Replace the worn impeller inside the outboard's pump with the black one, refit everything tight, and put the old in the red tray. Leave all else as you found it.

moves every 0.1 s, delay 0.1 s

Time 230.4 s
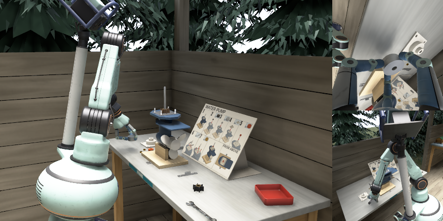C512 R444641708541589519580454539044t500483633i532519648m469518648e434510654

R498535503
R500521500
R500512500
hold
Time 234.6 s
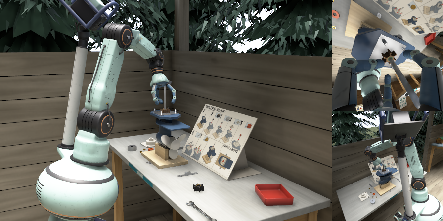C512 R492580674519590461539457419060t500483632i542524647m458524647e445498623

R501510496
R501519493
R502521493501500500500
R502517494
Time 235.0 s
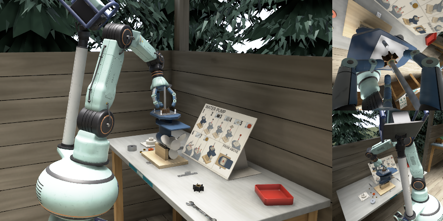C512 R492585672519590461539457419060t500483632i542524647m458524647e445498623

R501509496
hold
hold
Ri493496500m507496500
Ri497498502m503498502
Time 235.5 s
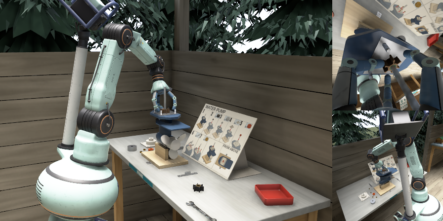C512 R493589671519590462539457419060t500483632i542524647m458524647e445498623

Ri497498502m503498502
Ri497498502m503498502
Ri495497501m504498501
Ri494497500m505497501
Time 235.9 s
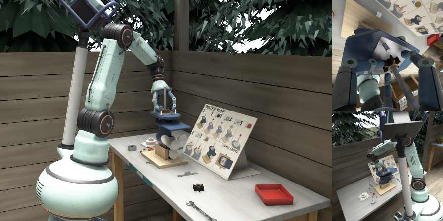C512 R493589671519590462539457419052t500483633i537521649m463521649e445498623

Ri494496500m505497500
Ri494496500m506497500
Ri494497500m506497500
Ri494497500m506497500
